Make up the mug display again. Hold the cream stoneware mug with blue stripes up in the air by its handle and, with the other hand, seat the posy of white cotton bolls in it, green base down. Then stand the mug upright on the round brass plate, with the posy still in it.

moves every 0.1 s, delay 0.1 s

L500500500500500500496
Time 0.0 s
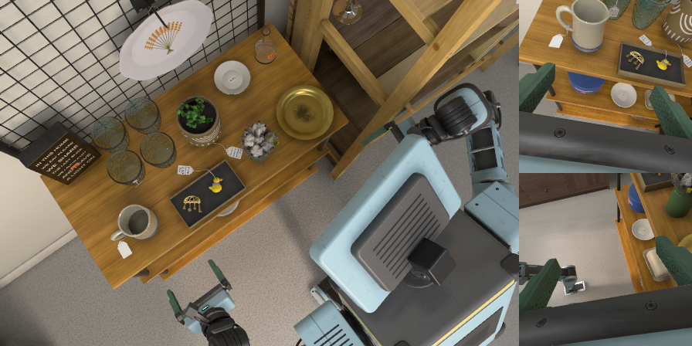C579 R577797314431561463447491584110e657824357 L462801244452559565580500560110e485826156

R496499499501498503500 L498501500501501500500
R489497496503496508500 L494504500502502500484
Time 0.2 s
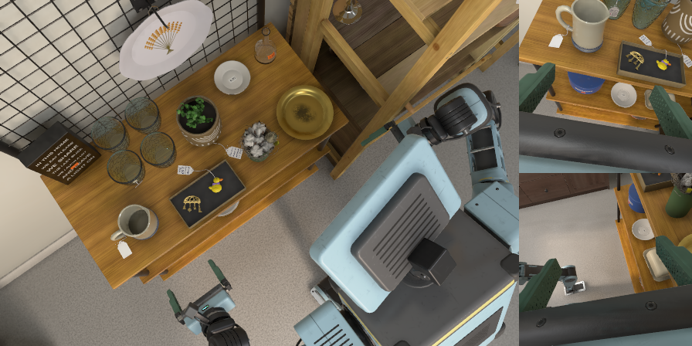C579 R577797314430561463446490584110e657824357 L462801244452558565580500560106e485826156

R476495493507493517500 L487509500505504500500
R461492490512491528500 L480514499508507500488
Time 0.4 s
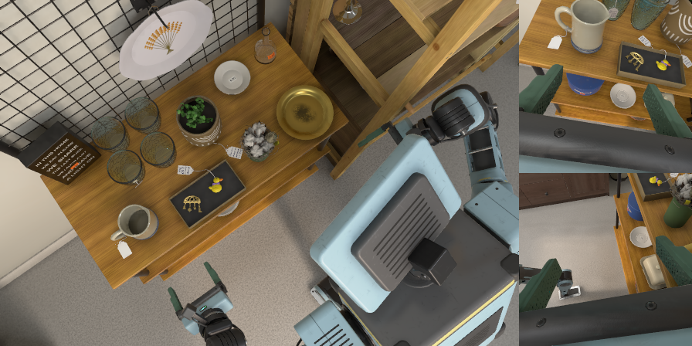C579 R572796312425554461444479580110e654827356 L460803244454556569582498557094e487831156

R451493491514493534500 L476517499509508500500
R448497495512498534500 L475518500509507501487
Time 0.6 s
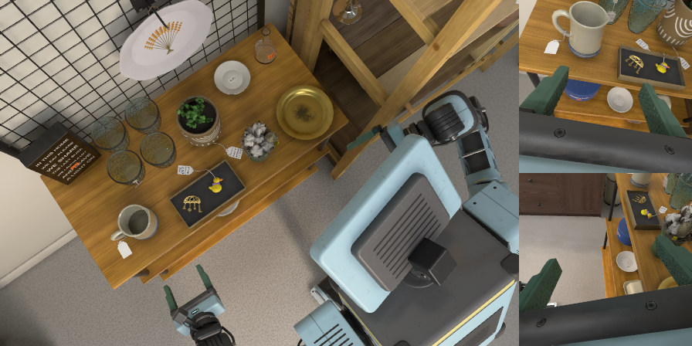C579 R562794310416539462447458573110e648835353 L454807243458551575586494551082e492840157

R450503502509504532500 L475518501509506502500
R452509508506510529500 L475518502509505503488
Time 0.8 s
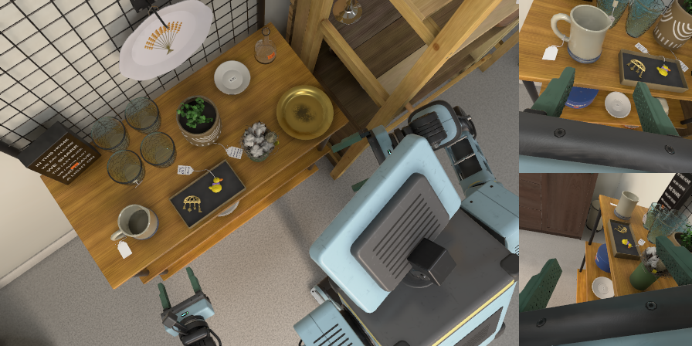C579 R553794310410525464456445571110e645840350 L450810244461547579587492548069e494843157

R454514513504514525500 L474517504508504503500
R456516518501517522500 L474517505508503503488
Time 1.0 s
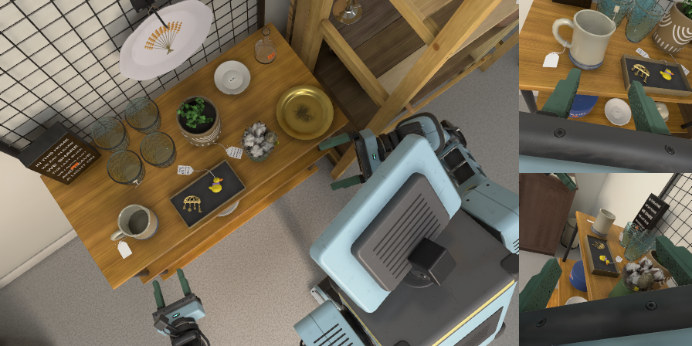C579 R543797312404507472474435571110e642851343 L445814244463541583589491544056e498848159

R458518523497520515500 L474516507508502504500
R459519526492521508500 L474516509507501504490
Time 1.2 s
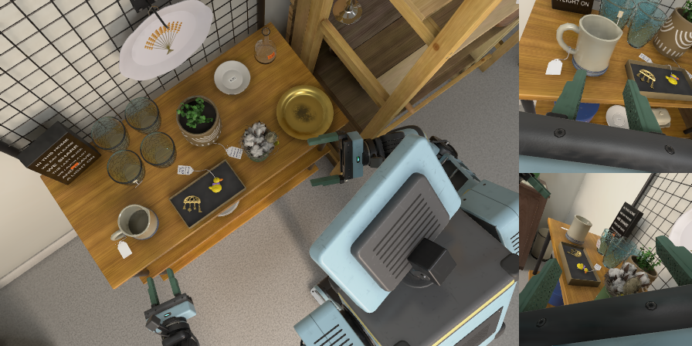C579 R534800316401493485493432573110e639860333 L439817245464535586590491542044e499852160

R461517528486518497500 L473515511507500504500
R463517530479515485500 L473515512506499504500
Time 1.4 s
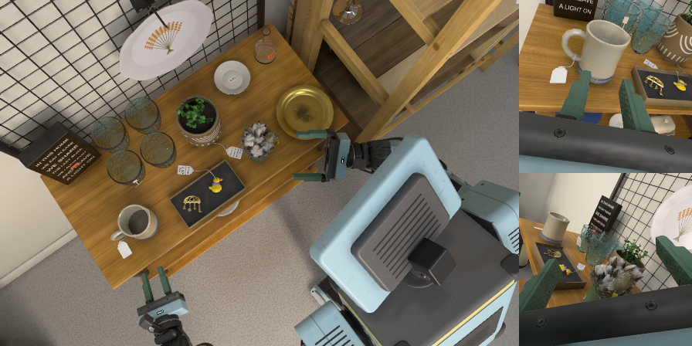C579 R525804322401489500507437578110e633867322 L433821247463530588591492541034e500854163

R472515529474510477500 L474514513505498505500
R484514526471505474500 L474513513504497505500
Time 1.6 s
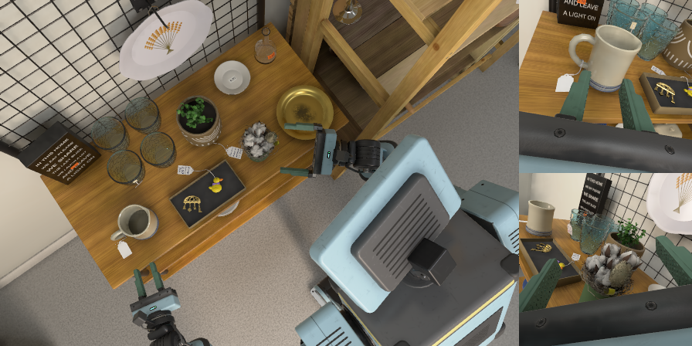C579 R518807328401503510507450586110e622867317 L427824250462525589591493541034e500856166

R496511522471500473500e465467519 L473513514503496505500
R504508516473495473500e472464523 L473513514502495506500
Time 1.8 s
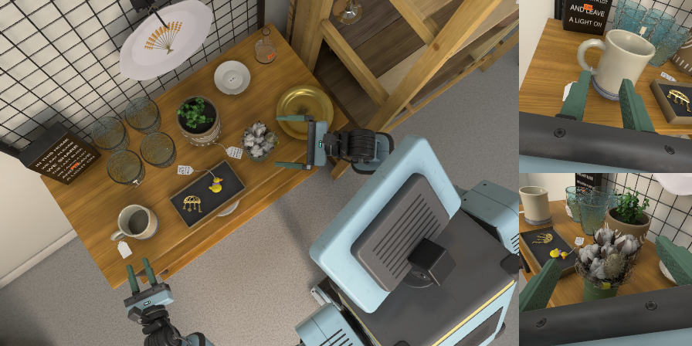C579 R515810333403524509501469595110e613862319 L421827253459521589590495543034e500858169

R508503509478493477500e480468521 L477510512502495505500
R509500504486494485500 L485506508501496503500
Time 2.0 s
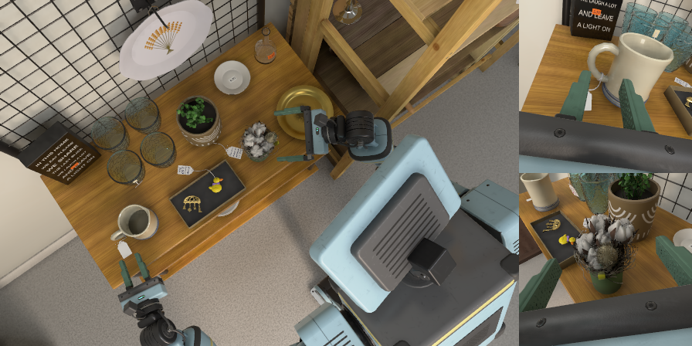C579 R517812336410543498492489599110e607855323 L416830256455518588589498546034e498859172

R506500501493497492500 L493503504500498502500
L497501501500499501500
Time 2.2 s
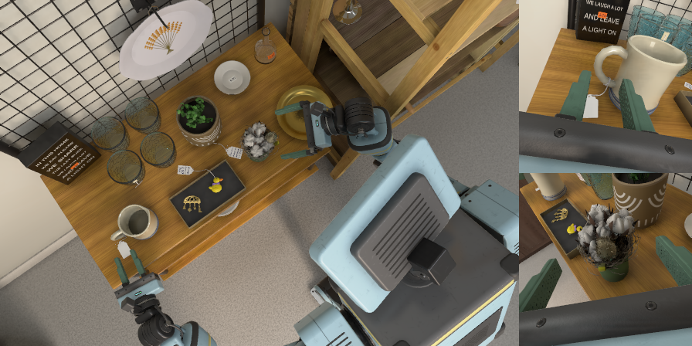C579 R518811337414550490488499599110e604849327 L413831257453516587588500548034e498859175

L499500500
R500500500500500500500
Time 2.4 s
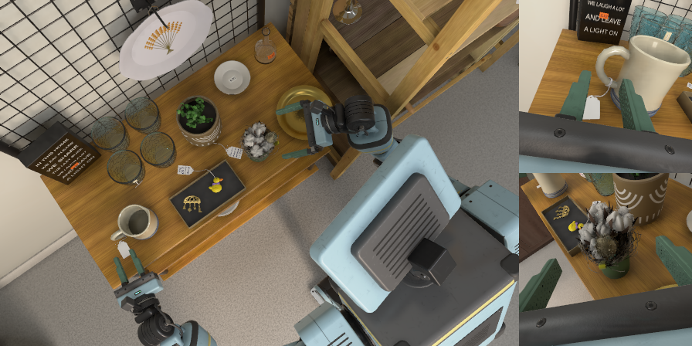C579 R519811337415551489488500599110e604848327 L412831257452516586587500549034e497859175

R500500500
R498501500 L499500501
R496504500 L497501503
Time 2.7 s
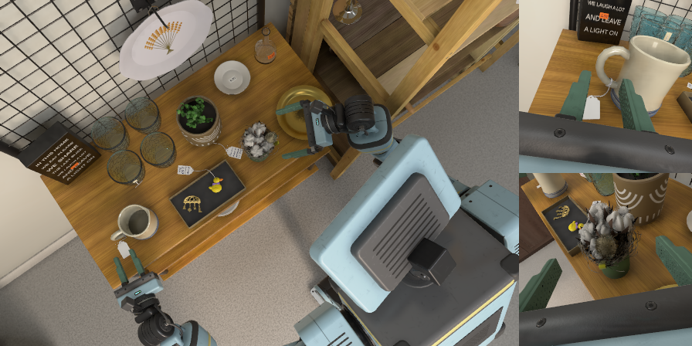C579 R519811337415551489488500599110e604848327 L412831257452516586587500549034e497859175

R493507499500500499500 L494501506
R489509499 L493502509
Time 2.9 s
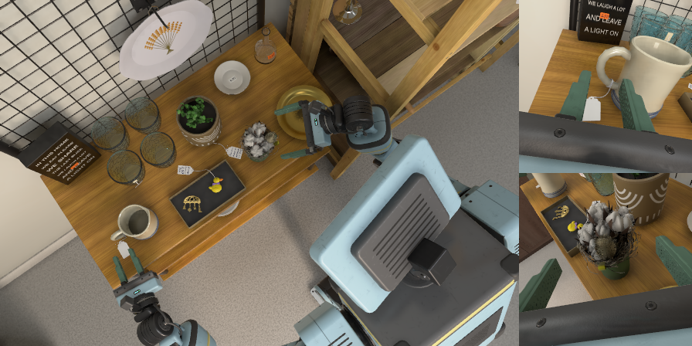C579 R518813337415552489488500599110e604848327 L412831258452516586587500549034e497859176

R486510499 L491502511500499500500
R484513499499501500500 L490502514
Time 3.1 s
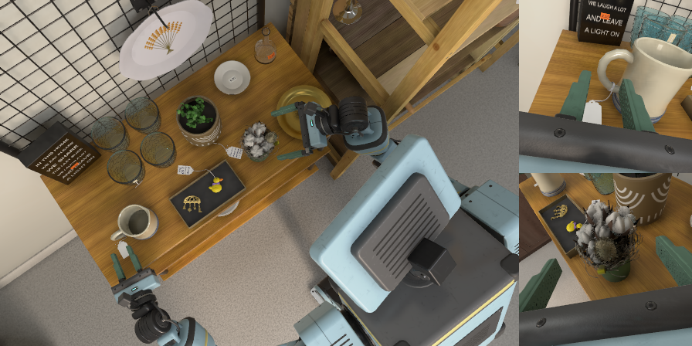C579 R515815336415552489488500599110e603848327 L410831260452516586587500549034e496859177

R483513498 L489503515
R482512498 L490503515
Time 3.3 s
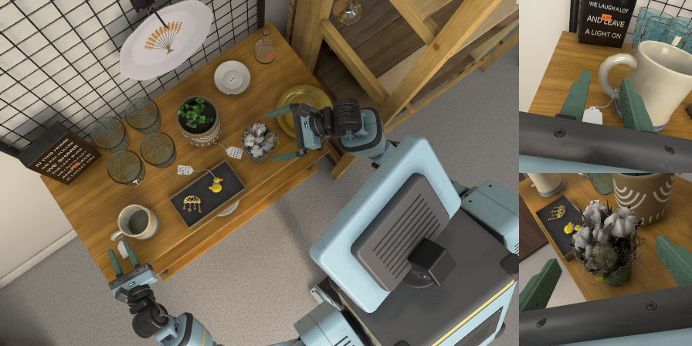C579 R510818336415552490488501599110e602849325 L407832264451516586587500549034e493858181

R483510498 L492503514
R483509498 L493502513
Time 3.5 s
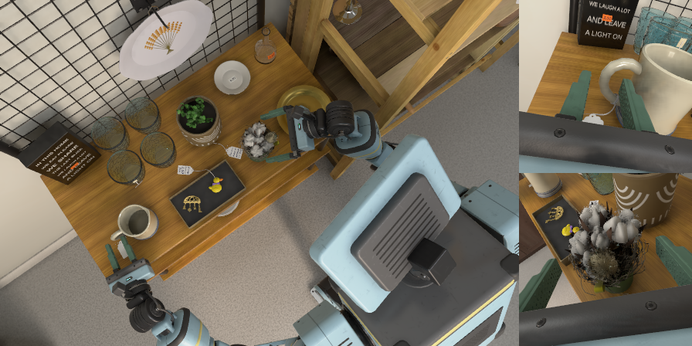C579 R507820336415552490488501599110e602849324 L405833266451516586587500549034e492857182

R485509498 L493502511
R487508498 L494502510
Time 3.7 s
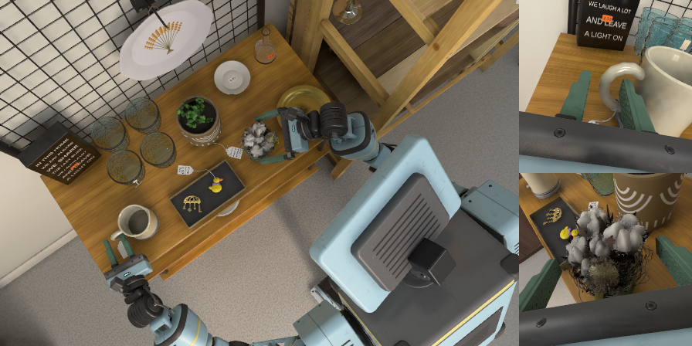C579 R504822335415552490488501599110e601849323 L404833269451516586587500549034e491857184

R491506499e500498502 L496502508
R494504499e503497506 L498501505
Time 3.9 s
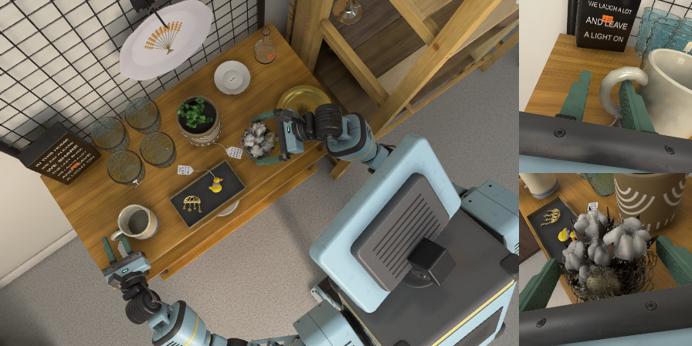C579 R501824335415552489488501599110e600849322 L403834271451516586587500549034e489856186

R497502500e503497505 L499500503
Re501499502
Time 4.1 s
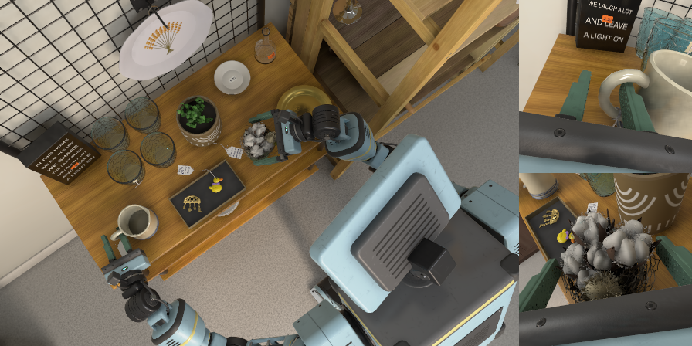C579 R500824335415552490488501599110e600848324 L402834272451516586587500549034e489856187

hold
R500500500500500500484 L500500500500500500466
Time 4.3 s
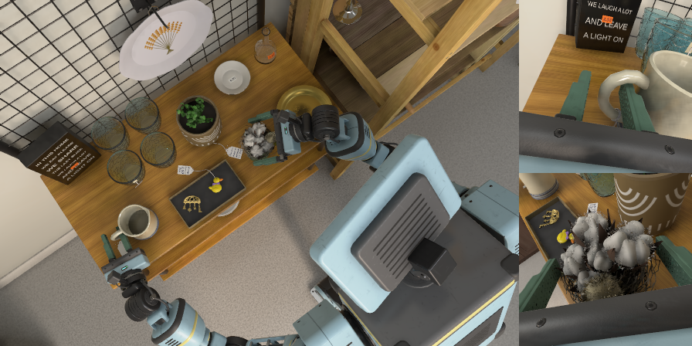C579 R500825335415552490488501599110e601848324 L402834272451516586587500549034e489856187

hold
hold
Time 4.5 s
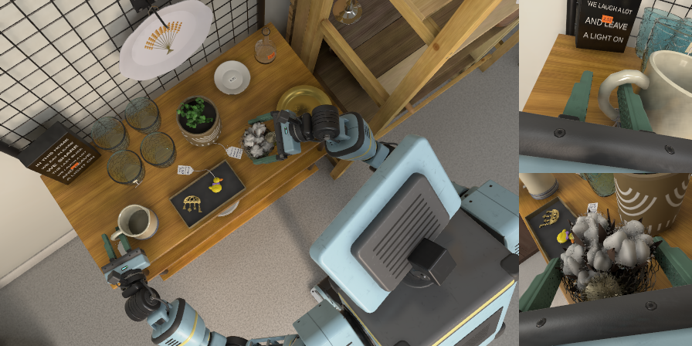C579 R500824335415552490488501599095e601848324 L402834272451516586587500549023e489856187

hold
hold
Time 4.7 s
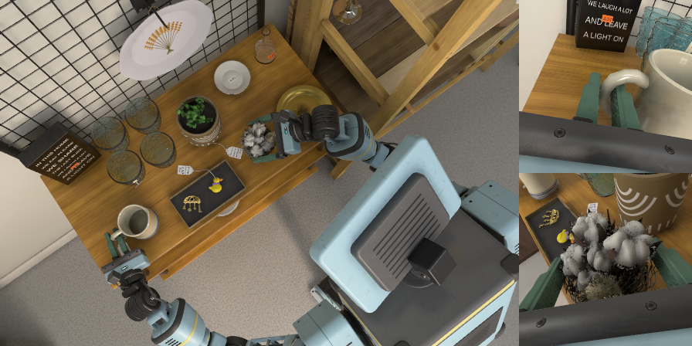C579 R500824335415552490488501599094e601848324 L402834272451516586587500549014e489856187

hold
hold
hold
L500499499
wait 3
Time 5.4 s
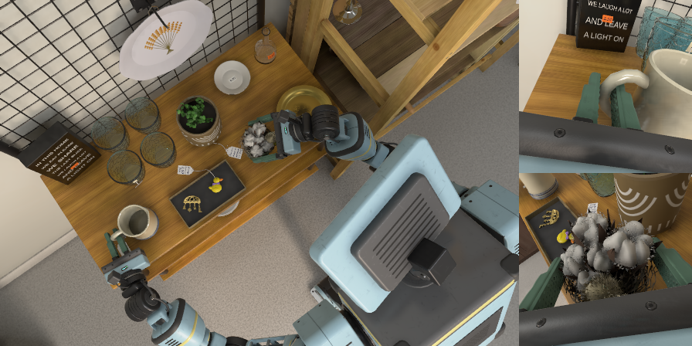C579 R500824335415552490488501599094e601848324 L402834272451516586587500549014e489856187

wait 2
R500500500500500500497
R500500500500500500496
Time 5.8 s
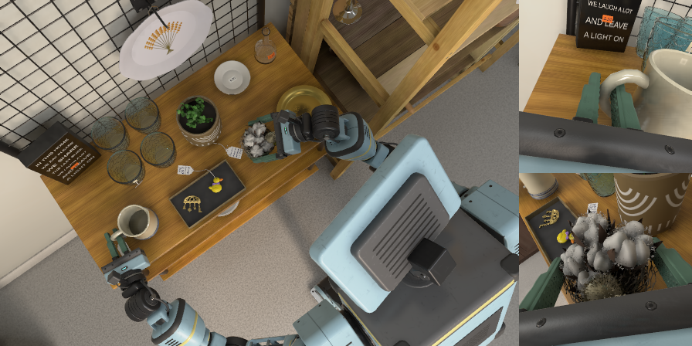C579 R500824335415552490488501599094e601848324 L402834272451516586587500549014e489856187

R501500500500500500497
hold
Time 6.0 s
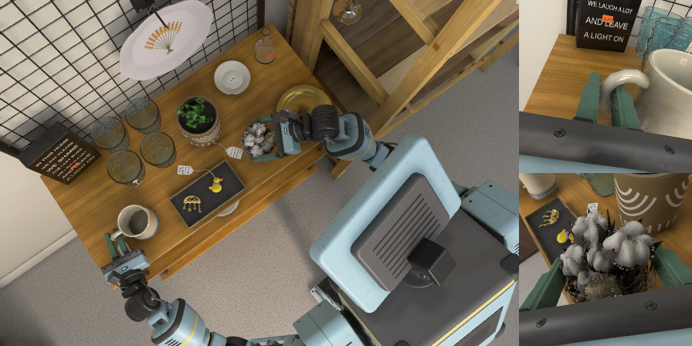C579 R500824335415552490488501599088e601848324 L402834272451516586587500549014e489856187

R500500500500500500497
R500500500
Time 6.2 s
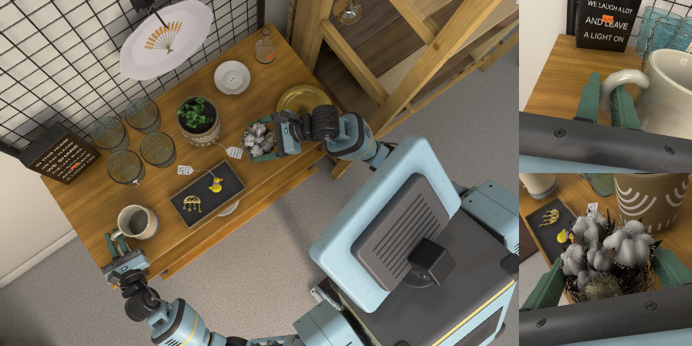C579 R500824335415552490488501599085e601848324 L402834272451516586587501549014e489856187

R500500500500500500497
hold
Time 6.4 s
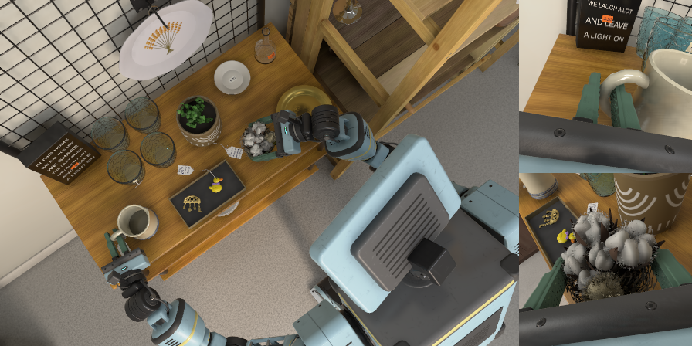C579 R500824335415552490488501599082e601848324 L402834272451516586587501549014e489856187

R500500500500500500497
hold
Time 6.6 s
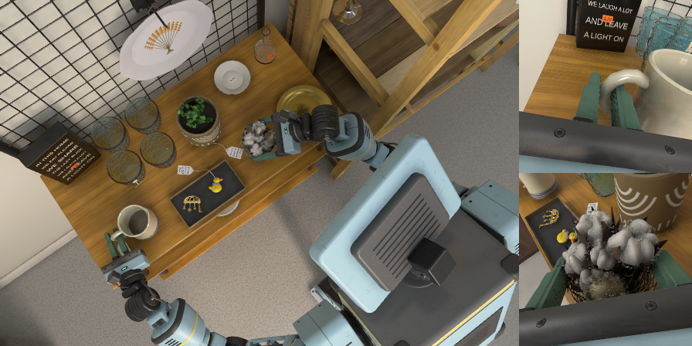C579 R500824335415552490488501599079e601848324 L402834272451516586587501549014e489856187

R500500500500500500497
hold
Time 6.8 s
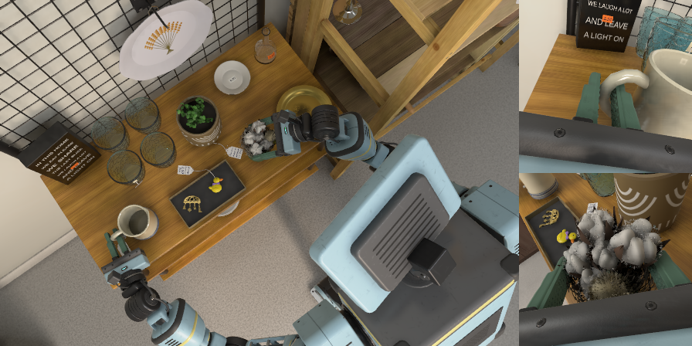C579 R500824335415552490488501599078e601848324 L402834272451516586587501549014e489856187

hold
L500499500
hold
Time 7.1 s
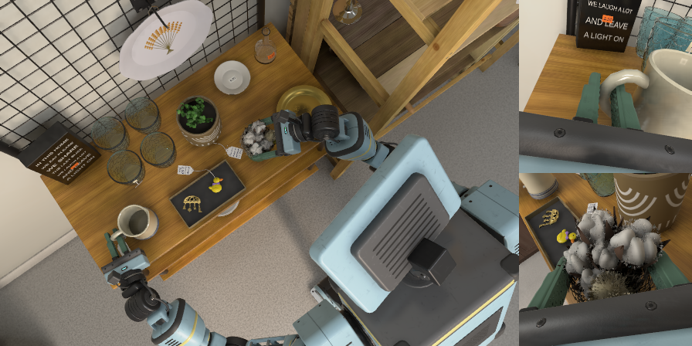C579 R500824335415552490488501599078e601848324 L402834272451516586587501549014e489856187

hold
hold
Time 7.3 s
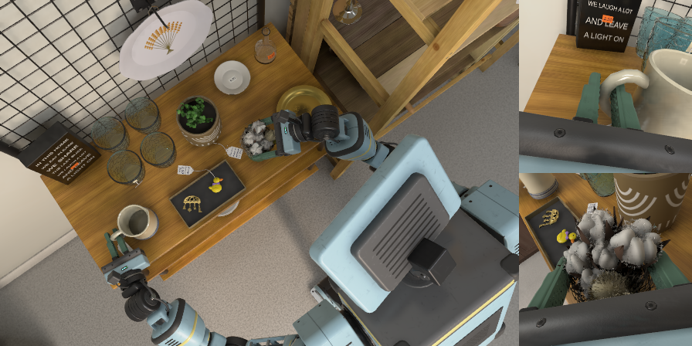C579 R500824335415552490488501599078e601848324 L402834272451516586587501549014e489856187

hold
R501497500 L500496500
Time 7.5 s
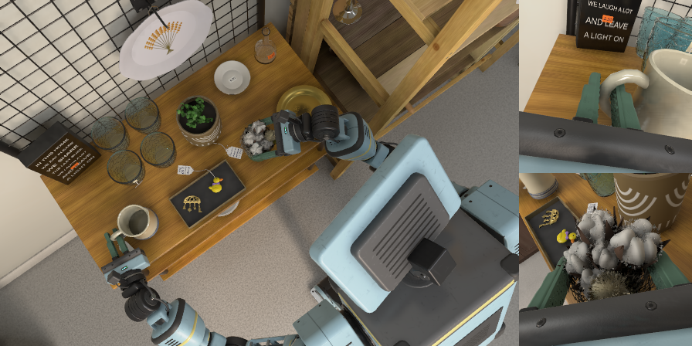C579 R500824335415552490488501599078e601848324 L402834272451516586587501549014e489856187

R501494500 L500493500
R501490499 L500486500e496497503
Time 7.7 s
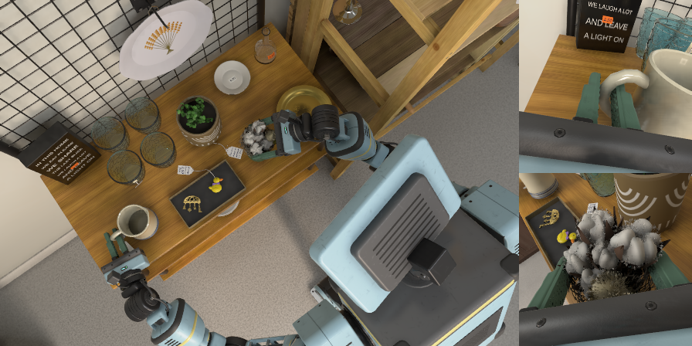C579 R500824335415552490488501599078e601848324 L402833272451516586587501549014e489856187

R501488498 L501479500e494494503
R501485498501501500500 L500468499e489488501
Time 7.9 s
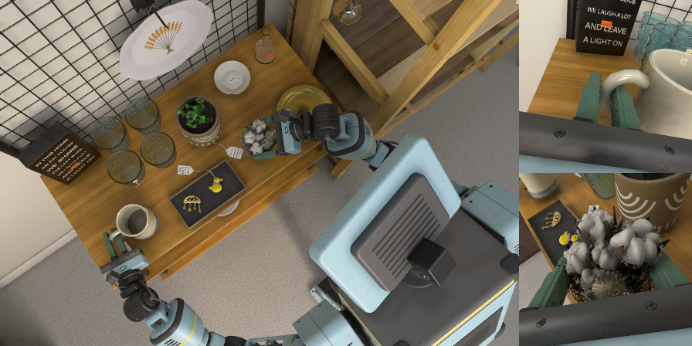C579 R500821334415552490488501599078e600846325 L402828272451516586587500549014e487854188

R502482498 L500461499e486484501
R503477497500501500500 L501458501
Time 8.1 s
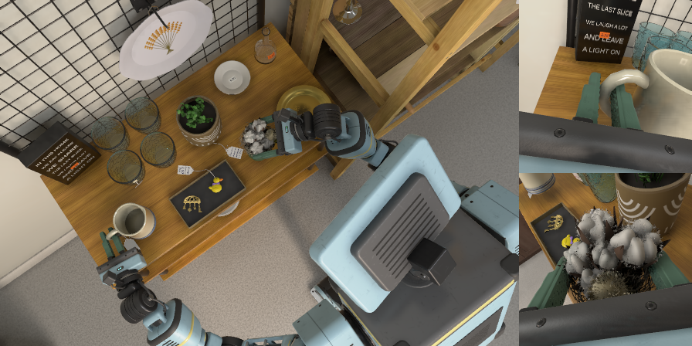C579 R500818334415552491489500599078e599845325 L402822272451516586587501549014e486853188

R504473496500501500500 L504457503501501499500
R504472494500501500500 L510463506501502499500
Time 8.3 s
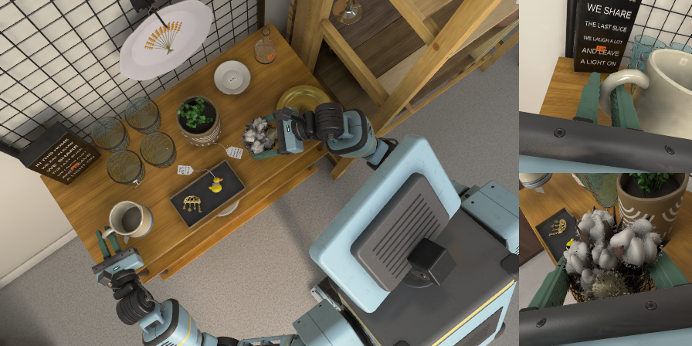C579 R501813333415552491490500599078e598843326 L402813273451516586587500549014e482849188

R504472494500502500500e497480512 L517471511501504500500
R504471494501502500500e497478513 L525481517500506500500
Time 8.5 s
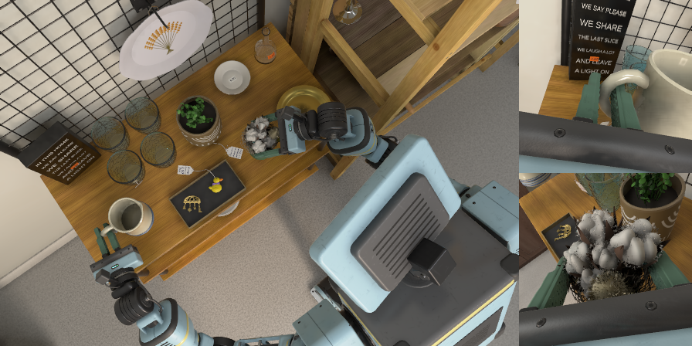C579 R502807332415552492491500600078e596839327 L405806274453516587588500548014e480845189

R505471495501502500500 L533489522500508500500
R504471494 L539498526501510499500
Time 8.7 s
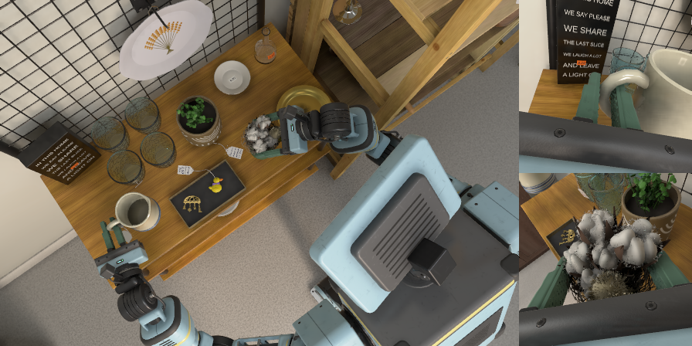C579 R503801331415552494493499600078e596835330 L411803278457517589590501543014e478843190

R504471494500501500500 L543504530501511499500e505511511
R504472494500502500500e497476510 L546506531501511500500e506512513
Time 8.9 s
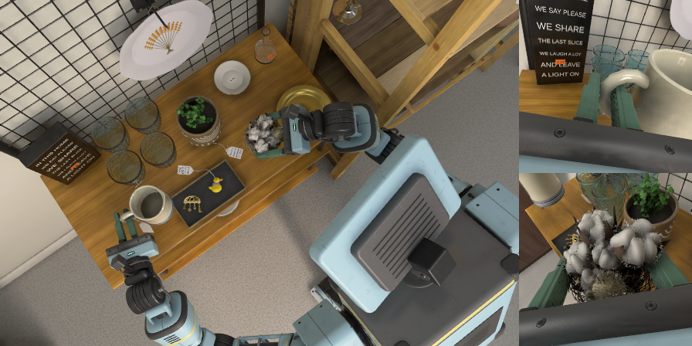C579 R503794330415552495493499600078e594830331 L419803284464516592593500536014e479844191

R504472494501502500500e499474512 L546506531501512500500e506511513
R504471495501502500500 L546505531501512500500e505509513
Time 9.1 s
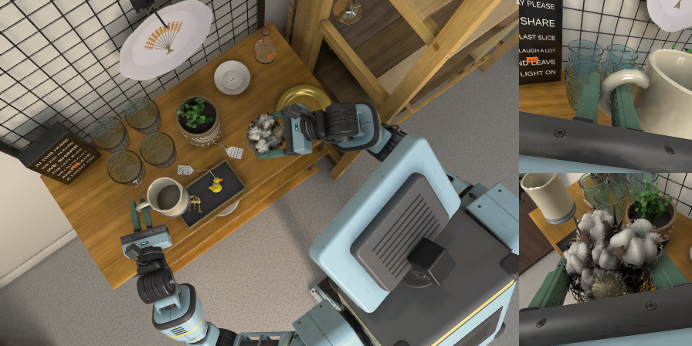C579 R504787328415552497495499600078e593822334 L432805293474516595597501526014e481848195

R504474495501503500500 L546506530501511500500e505508515
R503478496501503500500 L546506530501511500500e506508516
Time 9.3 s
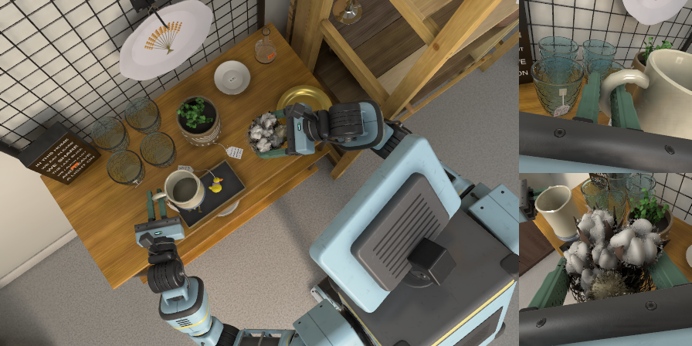C579 R505781327415553499497498600078e592818335 L441806300482515597598501518014e482850198

R502483497501503500500e499482504 L546506530500512499500e505507518
R500487498500503500500e502483507 L547506530500512499500e505507520
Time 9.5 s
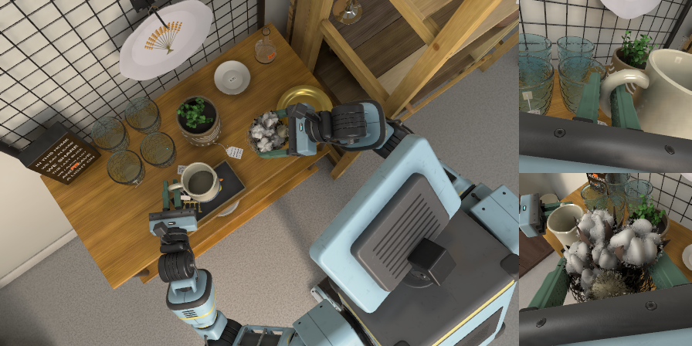C579 R506777326415553501500497600078e591814335 L451808307490515598600501509014e483851202

R500491499500503500500e503486506 L547506530501511500500e506507521
R501492501501503500500 L546506530501511500500e507506522
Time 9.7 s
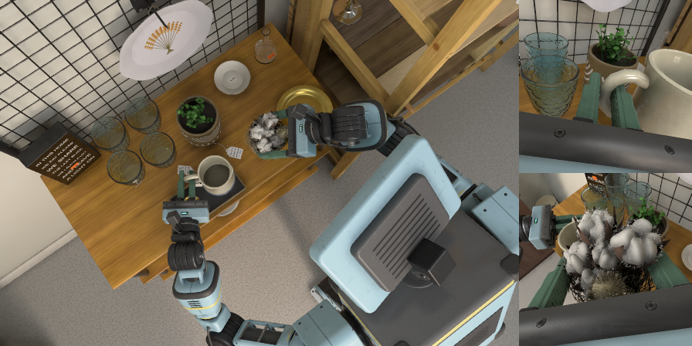C579 R505776325415553502501498600078e591812336 L459809311497515599600501503014e483852204

R502495505501502500500 L547505532500512500500e507505524
R502498506 L546507531500511499500
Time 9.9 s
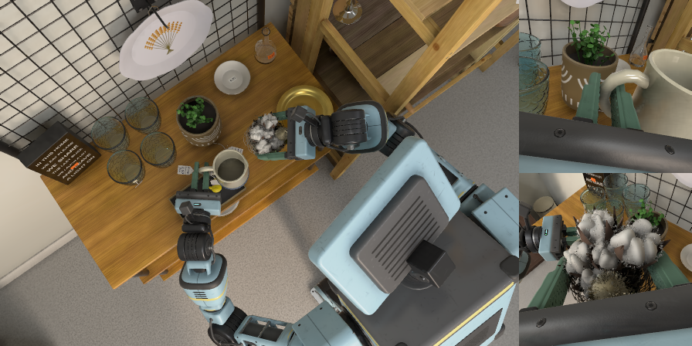C579 R505774325415553504503497600078e591810336 L471811319507515599600502492014e486854211

L542506529500510499500
L536505525500509500500
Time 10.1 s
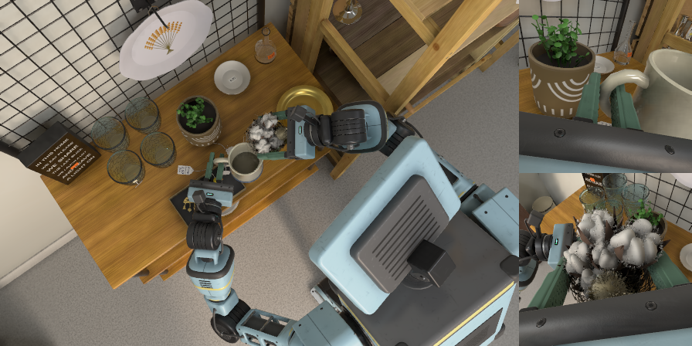C579 R505774325415553504503497600078e591810336 L478812324513514598599501487014e487855214

L529504520500507500500
L520504514500505499500
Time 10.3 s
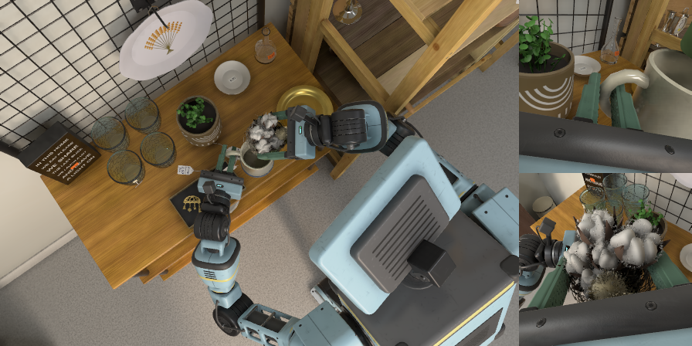C579 R505774325415553504503497600078e591810336 L486813329520514597598502480014e488855220

L513502510500503499500
L506501506
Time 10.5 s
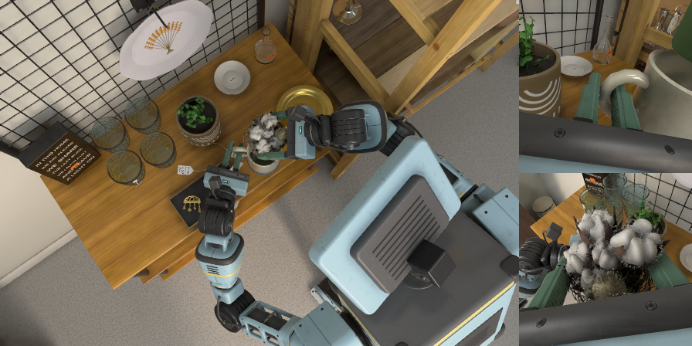C579 R505774325415553504503497600078e591810336 L489814331522514596597502477014e489856221

hold
L501500503499500499500
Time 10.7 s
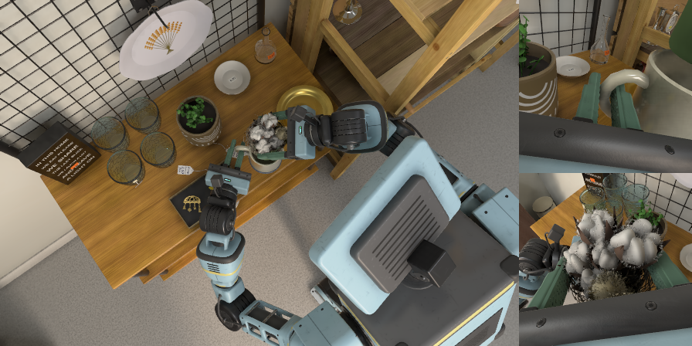C579 R505774325415553504503497600078e591810336 L489814331522514596597502477014e489856222

hold
hold
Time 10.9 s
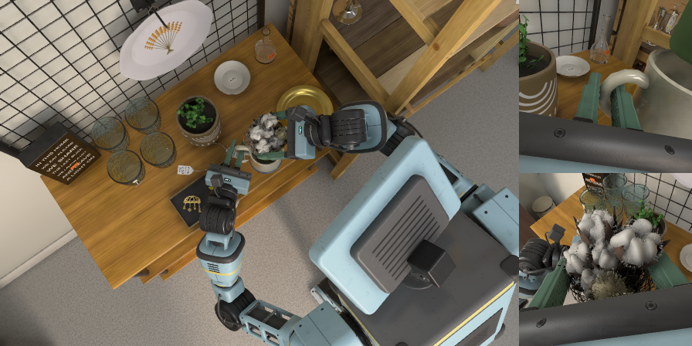C579 R505774325415553504503497600078e591810336 L489814331522515596597502477014e489856222

hold
hold
